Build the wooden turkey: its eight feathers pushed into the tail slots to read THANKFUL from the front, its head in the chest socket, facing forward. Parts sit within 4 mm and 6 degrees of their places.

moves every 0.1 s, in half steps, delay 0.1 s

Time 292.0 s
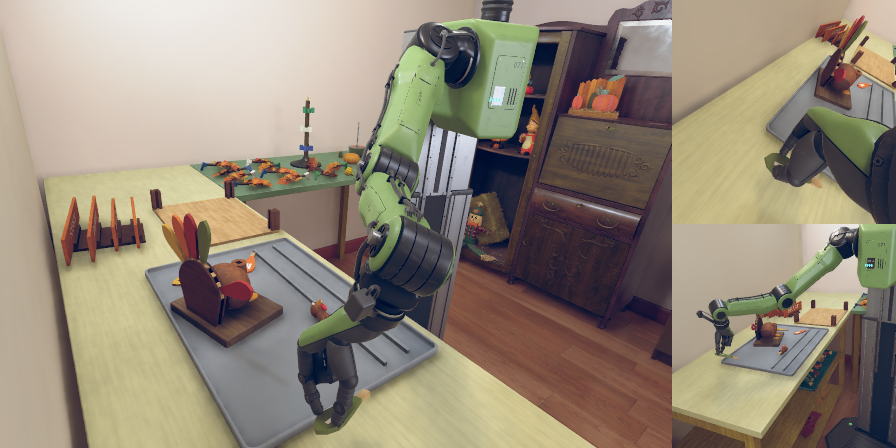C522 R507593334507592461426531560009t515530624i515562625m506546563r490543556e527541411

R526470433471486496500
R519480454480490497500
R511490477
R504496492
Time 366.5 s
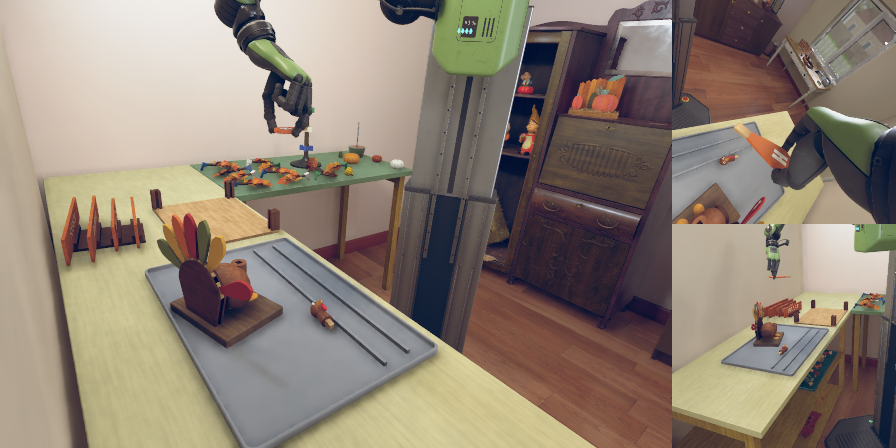C522 R485525419493598484596502472016t515525624i515568625m507544563r490543556e465422478

B500500564
B500500555
R499500502 B500500544
B500500531
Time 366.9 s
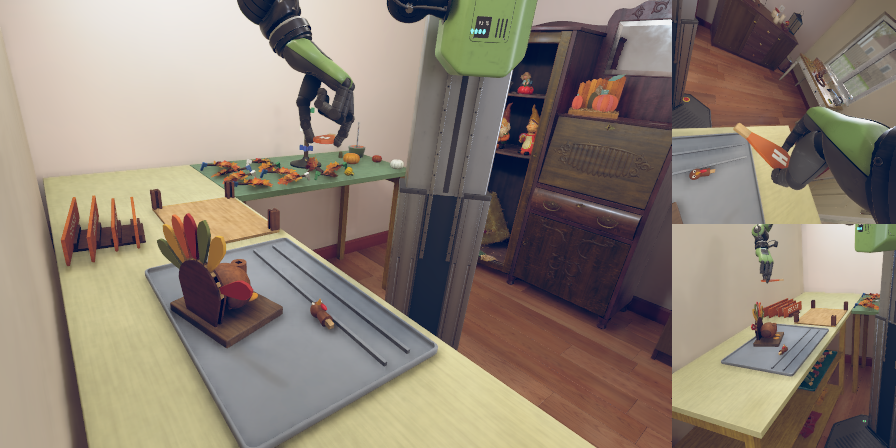C522 R501525404496598483599502489016t515525624i515568625m507544563r490543556e471422458

B500500516
R499500501500502500500
hold
hold
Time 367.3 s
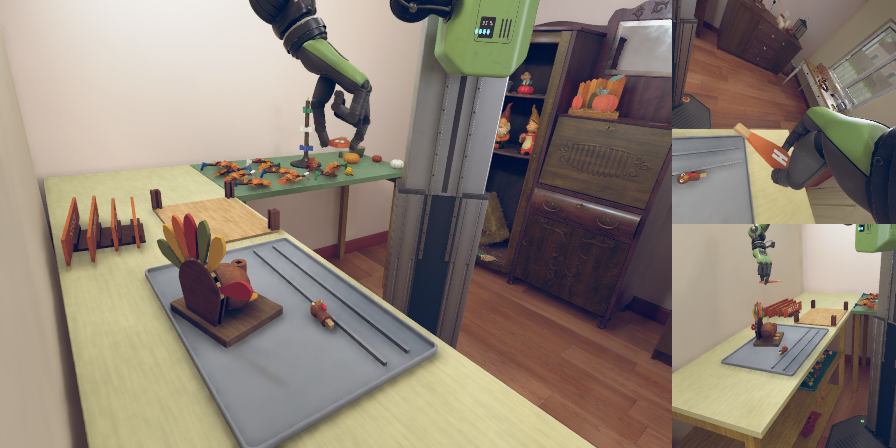C522 R504525401496598483600502491016t515525624i515568625m507544563r490543556e473422455

hold
hold
R496514499489498503500
R489530497474496505500
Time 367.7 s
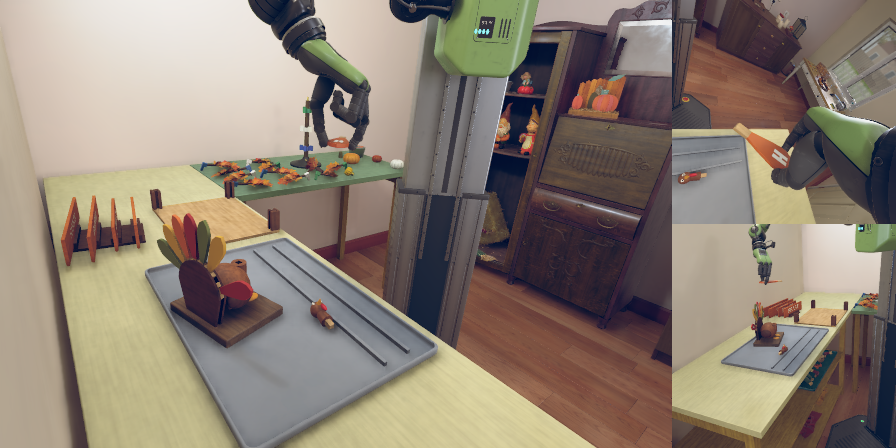C522 R504526401496598480600502491016t515525624i515568625m507544563r490543556e472423456

R477550500460494511500
R469560505450494515500
R463562511445496521500
R463556517445496526500
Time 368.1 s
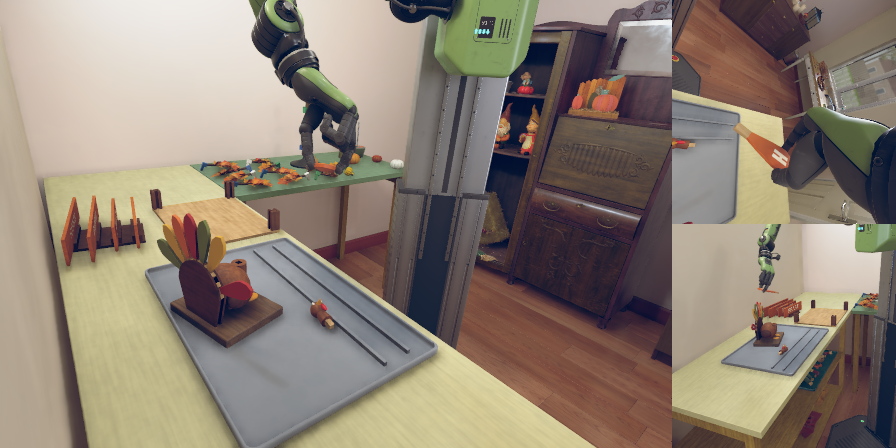C522 R498536400489588453599508493016t515525624i515568625m507544563r490543556e464433464

R464548521447498529500
R466544522452500531500
R467540524457502533500
R470540521461504535500
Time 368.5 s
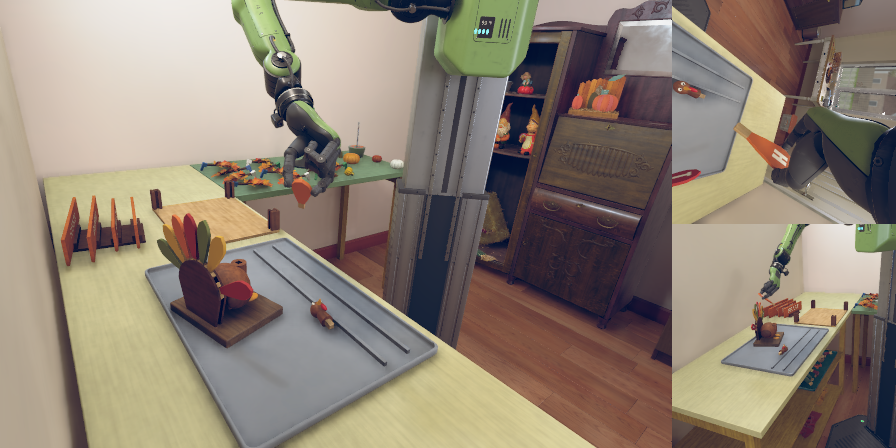C522 R489546404472557422595528486016t515525624i515568625m507544563r490543556e456463494

R473540518464504538500
R474540514467506538500
R476544507471508539500
R479550498476508541500
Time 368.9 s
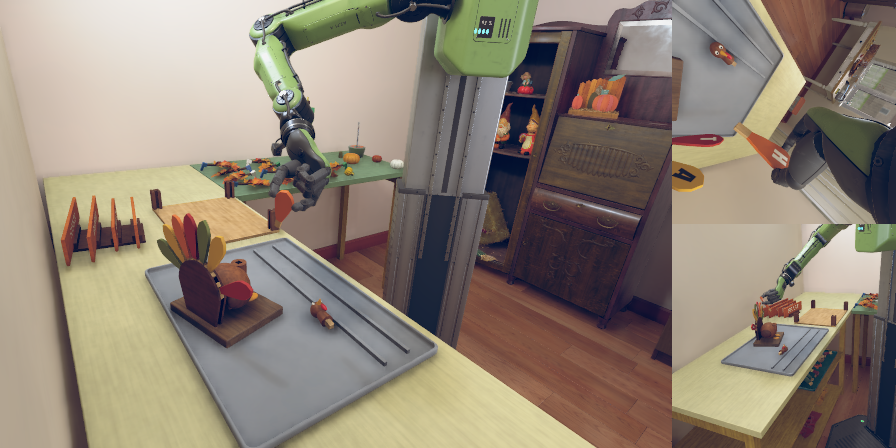C522 R482554407456526414583548472016t515525624i515568625m507544563r490543556e467493516

R480558488481508544500
R479566479487506544500
R468574470491504542500
R458576466493502538500
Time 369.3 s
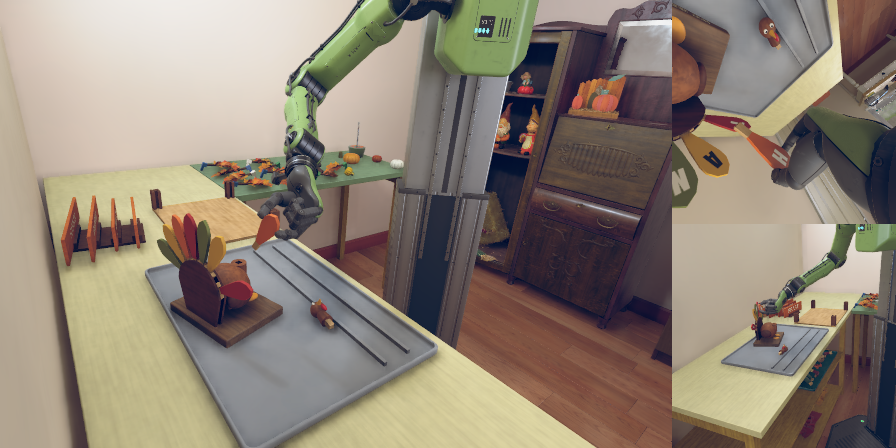C522 R478564404448504414566565463016t515525624i515568625m507544563r490543556e483513520

R456558473494502525500
R462536484493500513500
R477514494
hold
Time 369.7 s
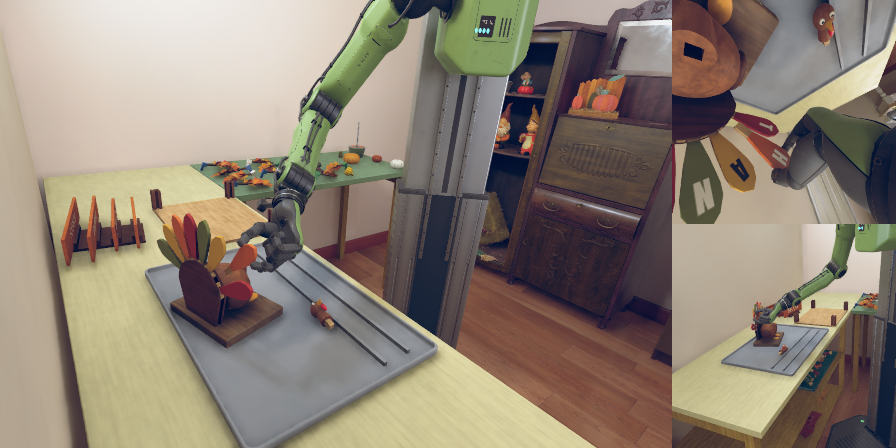C522 R469575399448491415555573458016t515525624i515568625m507544563r490543556e494525513

hold
hold
R500500500
hold
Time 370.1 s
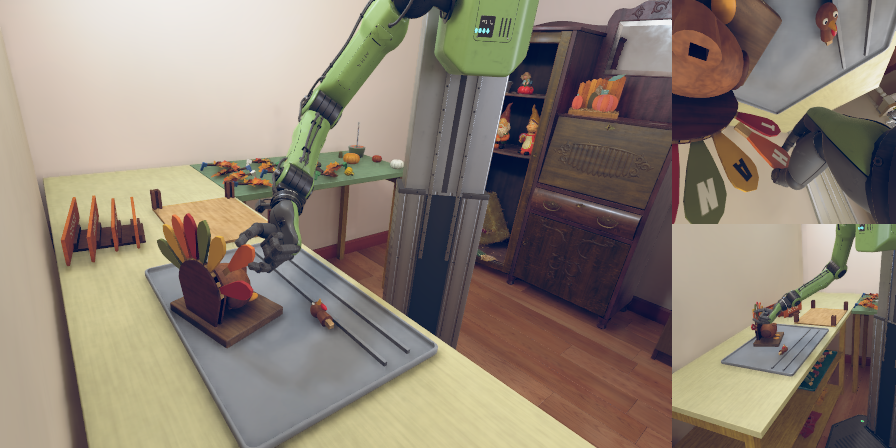C522 R469575399448490415555573458016t515525624i515568625m507544563r490543556e494525512

hold
hold
R499502493500502503500
R496506484500502506500
R492508483500504506500
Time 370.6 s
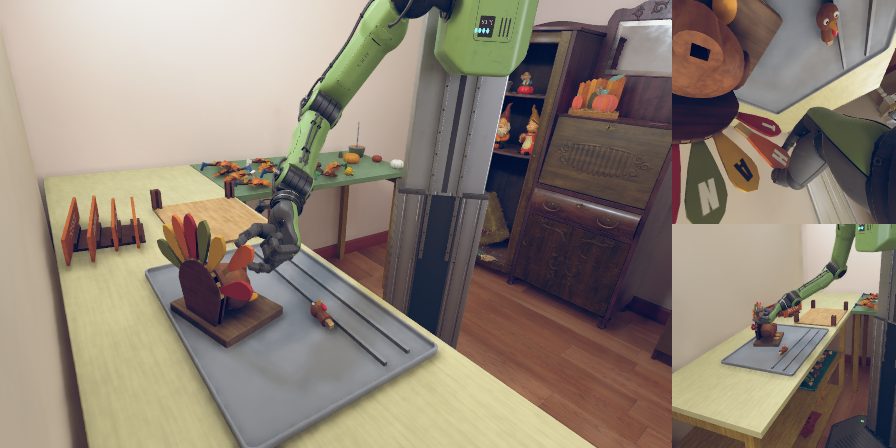C522 R468575398447490416553573458016t515525624i515568625m507544563r490543556e495527511

R489506486
R490504493
R494504497500502500500
hold
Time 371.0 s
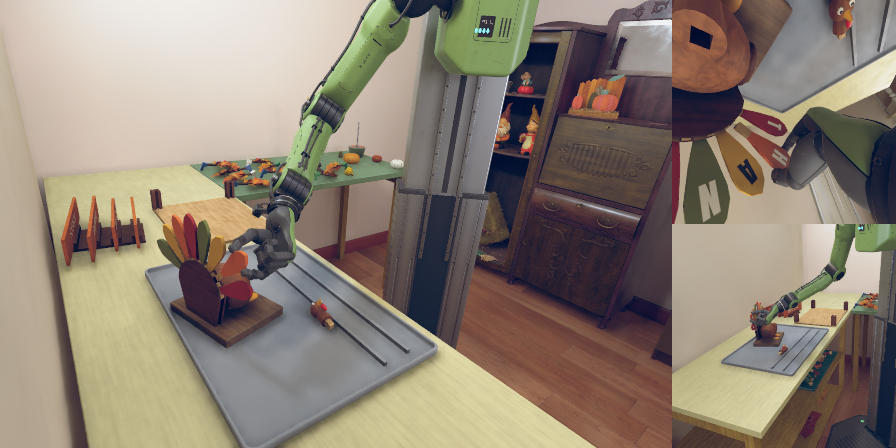C522 R466576396446489417551574457016t515525624i515568625m507544563r490543556e496528508

hold
Rt502519495i503479493m500501500
hold
hold
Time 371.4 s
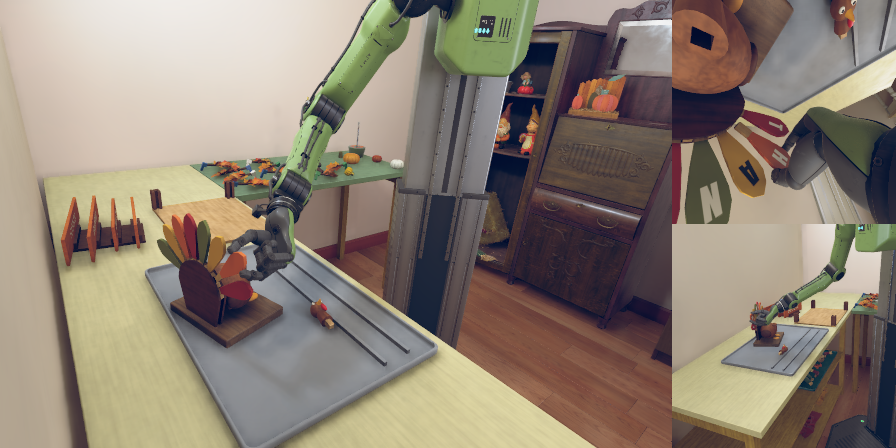C522 R466577396446489417551574457017t515525624i515568625m507545563r490543556e496528508

R499500501t502522494i504478493
R500502503t502523494i504477493
R497504503t502523493
R497504503
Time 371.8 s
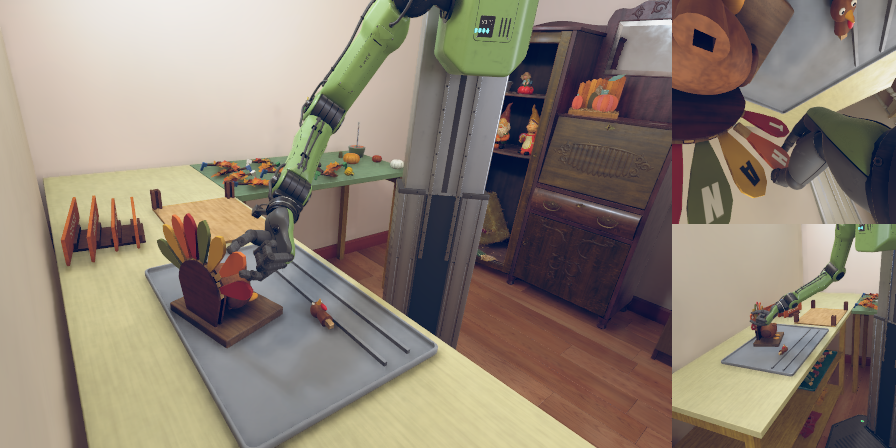C522 R466577396446489417551574457017t515525624i515568625m507545563r490543556e496528508

R497504503
R496504504
R496506504
R494506503503502500500
